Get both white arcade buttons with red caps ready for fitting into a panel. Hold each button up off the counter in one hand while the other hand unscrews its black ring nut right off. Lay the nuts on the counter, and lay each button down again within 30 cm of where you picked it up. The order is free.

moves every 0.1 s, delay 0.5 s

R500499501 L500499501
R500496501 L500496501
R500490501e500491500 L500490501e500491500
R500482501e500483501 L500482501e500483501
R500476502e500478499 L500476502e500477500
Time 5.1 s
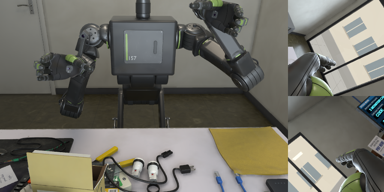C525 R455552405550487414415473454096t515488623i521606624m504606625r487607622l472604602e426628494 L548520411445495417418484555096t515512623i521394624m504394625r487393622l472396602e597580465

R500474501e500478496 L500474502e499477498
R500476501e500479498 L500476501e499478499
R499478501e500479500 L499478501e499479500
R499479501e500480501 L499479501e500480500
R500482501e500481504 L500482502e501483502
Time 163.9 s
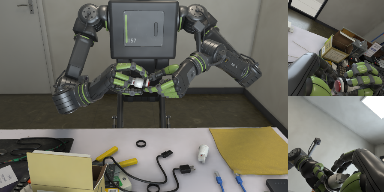C525 R502567415597523504523409466042t515518625i524576625m506576626r490539561l478539555e425604485 L508569415405532501497490599015t515474624i515434625m507455563r490457556l478458551e603586485

Rr500501501l500500502
Rr500501501
Rt500506500i500495500m500494500r500501501
R500499501499500500500 L500500501501500500500t504476492
R500499500497500500500t500505500i500495500m500494500 L500500501503500501500
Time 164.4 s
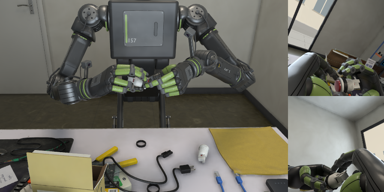C525 R502567415597522504521419445043t515518625i524576625m506576626r490539565l479539559e418603488 L508569415406531488492514599015t515474624i515434625m507455563r490457556l478458551e602591490

R500499500492498500500m500499500 L500499500508502501500
R499499501485496500500t500507499i500497500m500496499l500500499 L500499499514503500500
R499499501474494499500t501516496i499492498m500492497r500500497l500500498 L501500498526506500500
R500499501464492499500t502521494i499489497m499489496l501500497 L501501497537508500500
R500499502462491499500t502518495i499491498r500500497 L501500497538509500500
R499499502468492499500m500490497r500500497l501501498e519488477 L500500498532508500500t501476492
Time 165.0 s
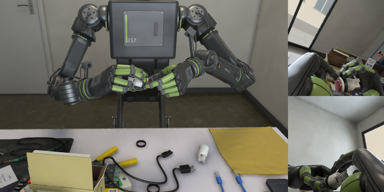C525 R502567415597522503521416450031t515524625i524570625m506569626r490540566l479539560e420603488 L507569415405531491493508599015t517474624i515434625m507455563r490457556l478458551e602590489

R499499502481495499500t502517495r500500497l500500498 L500499500519504500500
Rt501510497i499496499m500494498r500500497l500500498
R499498503t501508498i499497499m500495498r500500497l500500498
Rl500501498
Rt501507499i500498500m500496499
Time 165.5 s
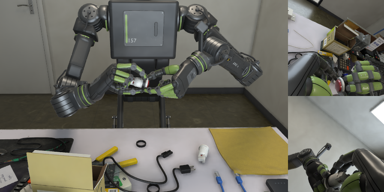C525 R502568415597522503522403508026t515526624i524567625m506567625r490540562l479540556e432600478 L507570414406525521507451587015t517475624i515434625m507455563r490457556l478458551e601579477

Rt500503500i500499500m500499500r500500501l500500501
R499499501503501500500t500499500i500501500m500501500 L500499500497500500500
R500499501508502501500t500497500i500503500m500503500 L500499501492498500500
R500499501514503501500t501496500i500505500m500505500 L501499502485496499500
R500499501526506501500t501494500i500506500m500507500r500500502l500499502 L500498503473494499500
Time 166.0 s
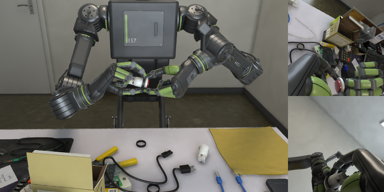C525 R502567416598522504521403514027t515525624i523568625m506568625r491540558l479540553e433599477 L507569415406524523507447584015t516475624i515434625m507455563r490457556l478458551e600578476

R500499501537509501500t500496500m500505500r500501503l501498503 L499498504464492500500
R499498501538509501500t500498500m500502500r500500504 L499497506463492500500
R499498501532508500500r499501503l500500502e475500516 L499497506467493500500
R500498501519505499500r499500502 L500498503481495500500
Rr500500502l500500501 L500499501494498500500
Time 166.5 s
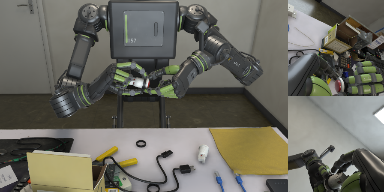C525 R502567415597523504523403489038t515520625i523573625m506573626r491540560l478540555e429602481 L508570414405530512502469595015t516474624i515434625m507455563r490457556l478458551e602582481

R500499500l500500501
Rl500500501
Rt500505500i500495500m500494500r500500501l500501501
R500499502499500500500 L499499501501501501500
R500499501497499501500t500505500i500495500m500494500 L499500501502501501500
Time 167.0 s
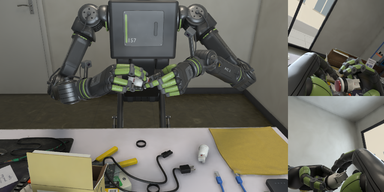C525 R502567415598522504520419445042t515518624i523575625m506576626r490540565l479539558e419603488 L508569415406531487492514599015t516474624i515434625m507455563r490457556l478458551e602591491

R500499501492498500500t500505500i500496500m500496500 L500500500507502500500
R500499501485497499500t500506499m500497499r500500499 L500499499515503500500
R500500501473494500500t501514496i500494498m500494497r500500497l501500498 L500500498527506500500
R499500501463491500500t502522493i499490497m500489495 L500501497537509500500
R499499501462491499500t502519494m500490496r500500497l501500497 L501500497538509500500
